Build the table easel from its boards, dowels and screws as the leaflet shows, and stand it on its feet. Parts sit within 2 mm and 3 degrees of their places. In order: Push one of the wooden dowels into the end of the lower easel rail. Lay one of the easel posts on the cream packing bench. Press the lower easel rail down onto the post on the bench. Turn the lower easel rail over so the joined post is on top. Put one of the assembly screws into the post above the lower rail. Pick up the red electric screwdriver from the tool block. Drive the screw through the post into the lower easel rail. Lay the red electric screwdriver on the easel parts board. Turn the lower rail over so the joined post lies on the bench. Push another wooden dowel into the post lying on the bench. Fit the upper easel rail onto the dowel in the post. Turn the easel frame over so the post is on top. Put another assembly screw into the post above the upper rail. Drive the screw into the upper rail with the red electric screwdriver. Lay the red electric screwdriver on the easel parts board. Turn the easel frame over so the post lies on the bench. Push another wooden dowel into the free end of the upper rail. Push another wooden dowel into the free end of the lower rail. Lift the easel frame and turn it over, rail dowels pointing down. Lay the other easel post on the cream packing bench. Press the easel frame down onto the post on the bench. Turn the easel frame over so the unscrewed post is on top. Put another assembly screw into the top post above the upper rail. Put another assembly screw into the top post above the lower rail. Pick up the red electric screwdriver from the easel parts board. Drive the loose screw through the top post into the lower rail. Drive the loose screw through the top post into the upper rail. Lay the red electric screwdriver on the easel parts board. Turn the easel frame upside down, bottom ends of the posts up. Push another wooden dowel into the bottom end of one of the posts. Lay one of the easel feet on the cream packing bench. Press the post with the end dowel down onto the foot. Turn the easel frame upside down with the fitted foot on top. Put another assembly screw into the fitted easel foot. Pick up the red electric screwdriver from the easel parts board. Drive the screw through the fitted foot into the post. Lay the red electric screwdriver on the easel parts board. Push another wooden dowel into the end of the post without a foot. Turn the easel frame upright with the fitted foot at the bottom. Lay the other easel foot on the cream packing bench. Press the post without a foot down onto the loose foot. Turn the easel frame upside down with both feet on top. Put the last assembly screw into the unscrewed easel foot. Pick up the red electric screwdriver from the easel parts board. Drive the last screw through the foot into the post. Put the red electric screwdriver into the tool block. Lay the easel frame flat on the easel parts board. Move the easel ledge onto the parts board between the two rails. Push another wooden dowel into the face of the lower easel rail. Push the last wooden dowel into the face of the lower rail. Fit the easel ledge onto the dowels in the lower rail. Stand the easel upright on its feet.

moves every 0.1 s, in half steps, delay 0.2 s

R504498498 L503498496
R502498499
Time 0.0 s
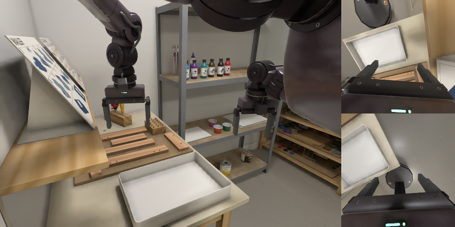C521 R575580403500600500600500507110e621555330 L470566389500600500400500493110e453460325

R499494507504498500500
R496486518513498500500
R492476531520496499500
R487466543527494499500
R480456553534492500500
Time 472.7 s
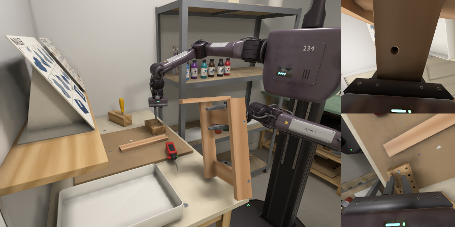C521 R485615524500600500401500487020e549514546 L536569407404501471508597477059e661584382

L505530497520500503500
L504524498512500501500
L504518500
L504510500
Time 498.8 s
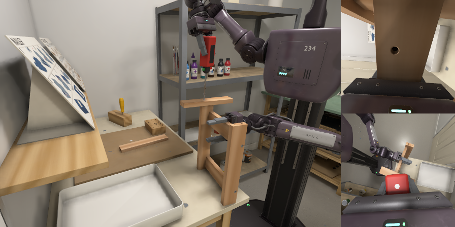C521 R540515436526592472427500432042e557464523 L536580406404503471503600501059e664585385

hold
hold
hold
hold
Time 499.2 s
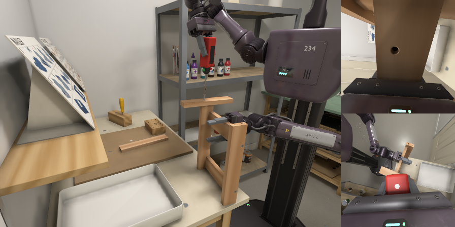C521 R540515437526592472427500432042e557464523 L536580406404503471503600501059e664585385

hold
hold
hold
R502504499
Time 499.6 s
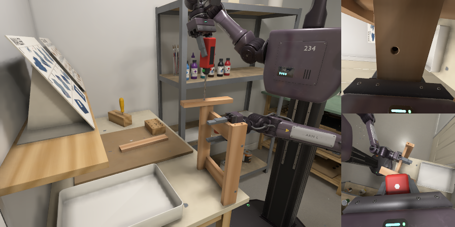C521 R540516437526592472427500431042e557465524 L536580406404503471503600501059e664586385

R502504499
hold
R503504501
R503506501
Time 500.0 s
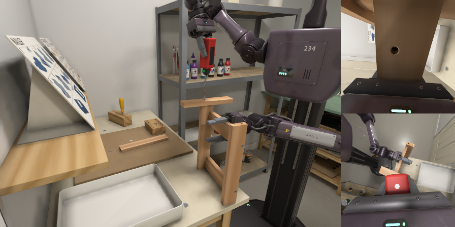C521 R540516437526592472427500431042e557465523 L536580406404503471503600501059e664585385

hold
R502508499
hold
R502508499
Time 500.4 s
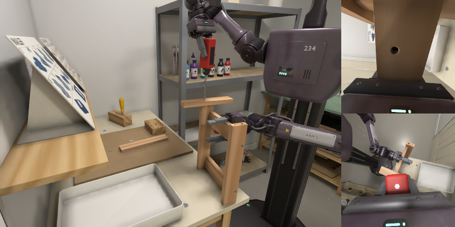C521 R540516437526592472427500431042e557465524 L536580406404503471503600501059e664585385

R502510499
hold
R502510499
R502510499
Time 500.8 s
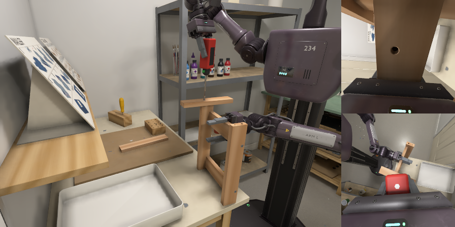C521 R540516437526592472427500431042e556465524 L536580406404503471503600501059e664585385

R502512499
hold
R502512499
R502512499
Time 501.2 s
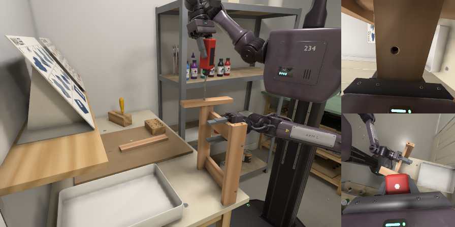C521 R540517437526592472427500431042e556465523 L536580406404503471503600501059e664585385

R502512499
R502512499
R502512499
R502512499
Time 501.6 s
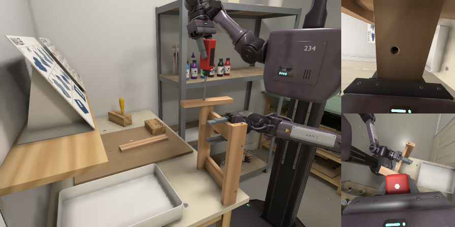C521 R540517436526592472428500431042e556465523 L536580406404503471503600501059e664585385

R502512499
R502512499
R502514499
hold
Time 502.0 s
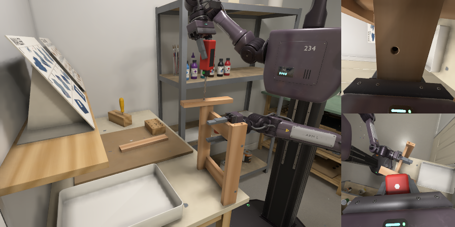C521 R540518436526592473428500431042e556466524 L536580406404503471503600501059e664585385

R502514499
hold
R502514499
hold
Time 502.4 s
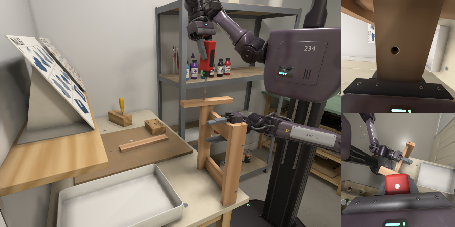C521 R540518436526592473428500431042e556466524 L536580406404503471503600501059e664585385

R502514499
hold
R502514499
hold
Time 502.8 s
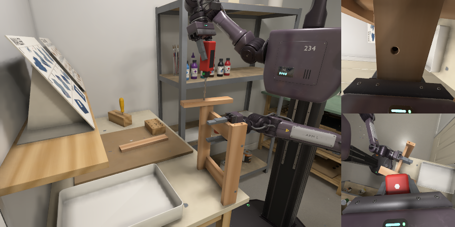C521 R540519437526592473428500430042e556466524 L536580406404503471503600501059e664585385

R502514499
hold
R500514500
hold
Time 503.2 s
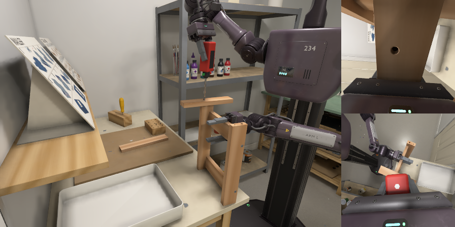C521 R540519436526593473428500430042e555466524 L536580406404503471503600501059e664585385

R502514499
hold
hold
R502512499
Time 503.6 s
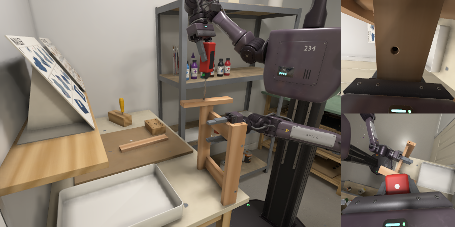C521 R540520436526593473428500430042e555467524 L536580406404503471503600501059e664585385

hold
hold
hold
hold
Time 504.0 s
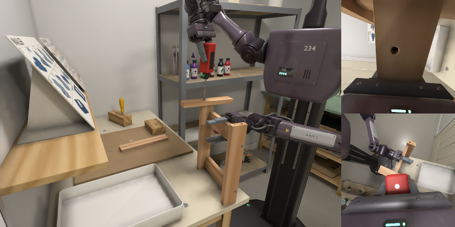C521 R540520436527593473429500430042e555467524 L536580406404503471503600501059e664585385

hold
R500508500
hold
hold
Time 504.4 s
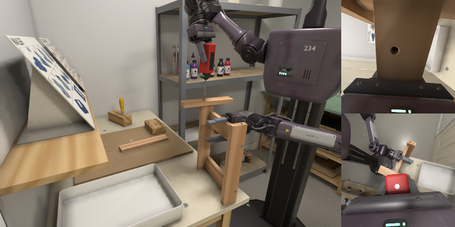C521 R540521437527592473429500430042e555467524 L536580406404503471503600500059e664585385

R502508499
hold
hold
hold
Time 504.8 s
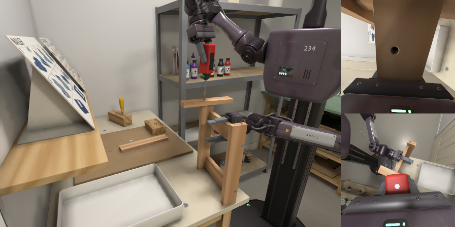C521 R540521437527592473429500430042e555467524 L536580406404503471503600500059e664585385

R502508499
hold
hold
R499508498
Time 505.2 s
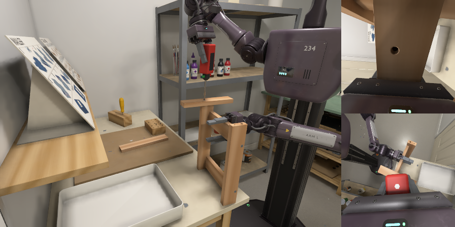C521 R540521437527592473429500429042e555467524 L536579407404502471502600500059e664585385

R499510498
hold
hold
hold
R499512498
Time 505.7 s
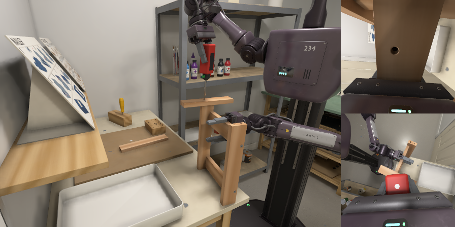C521 R540521437527592473429501429042e555467524 L536579406404502471502600500059e664585385

hold
hold
R501514497
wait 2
R499516498
hold
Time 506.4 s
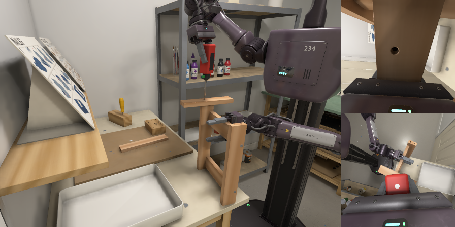C521 R540521437527593474429501429042e555467524 L536579406404502471502600500059e664585385

hold
hold
R500518500
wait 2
R499520498e496514514
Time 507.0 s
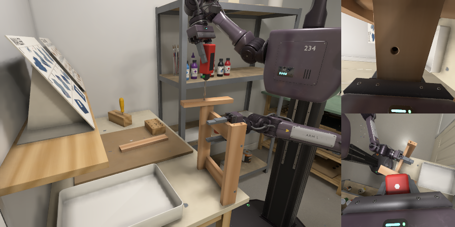C521 R540521437527592473429500429042e555467524 L536579406404502471502600500059e664585385

hold
hold
R501522497
hold
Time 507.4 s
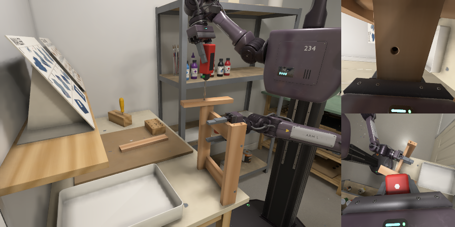C521 R540521437527592473429500429042e555466524 L536579406404502471502600500059e664585385

hold
hold
R499524498
hold
hold
R500526500
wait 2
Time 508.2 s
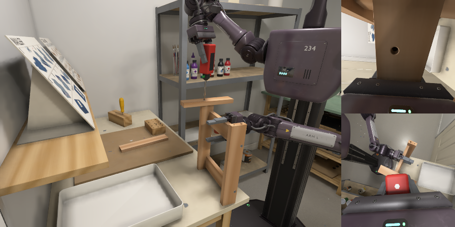C521 R540521437527593473429500429042e555466524 L536579406404502471502600500059e664585385

R499528498
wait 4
R499530498
hold
R499532498
hold
hold
hold
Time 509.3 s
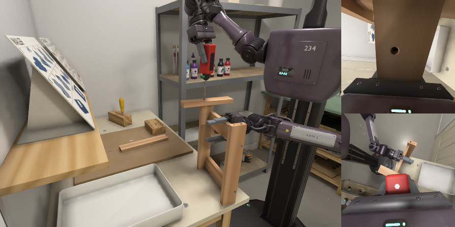C521 R540521437527593473429500430042e555466524 L536580406404502471502600500059e664585385

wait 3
R500526500
R500520500
R500504500
R502488499
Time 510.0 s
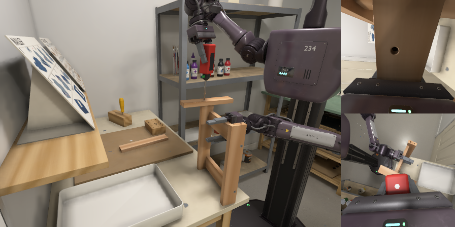C521 R540521437527593473429500430042e555467524 L536580406404502471502600500059e664585385

R501466497497508499500
R499446498496506502500
R487446498493496508500
R478474496490486512500
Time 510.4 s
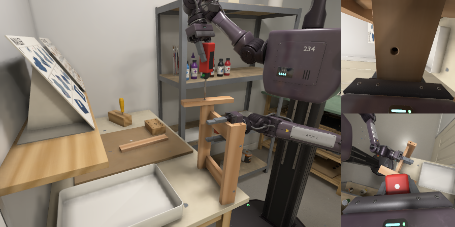C521 R539516436527592472427501432042e557465523 L536579407404502471502600500059e664586385

R461494494490478515500e504488486
R447504494488472515500e502490487
R444506493486472516500e493500488
R449506493485472519500e484512490
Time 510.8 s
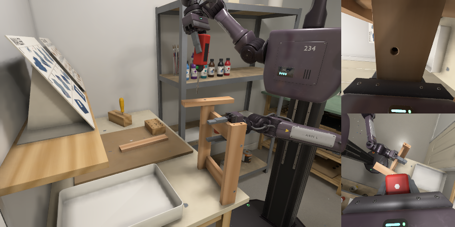C521 R530513435523592468439488422042e558462521 L536579407404502471502600500059e664585385

R450506495485472519500e484512490
R450504495485472519500e483512489
R450506495487472518500e479514486 L507516501
R449506493487472518500
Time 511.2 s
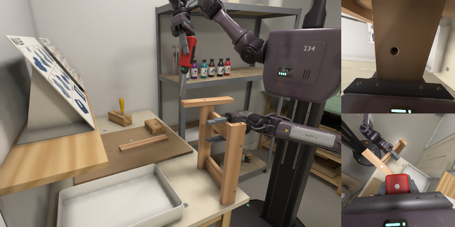C521 R518515434518591462460471413042e555465520 L536579407404502471502600500059e664586385

R448506491485472519500e481514485
R449504493485472519500e478518484
R450504495486472516500e479518482
R449504493486472516500e480516479
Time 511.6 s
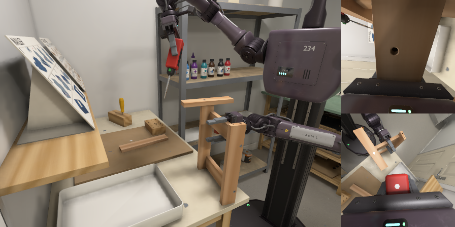C521 R506517432515588456484458411042e551468517 L536579407404502471502600500059e664586385

R451506492485472519500e482514478
R452506494485472519500e482516478
R458514497485472519500e481522485
R466524500485472519500e478532498
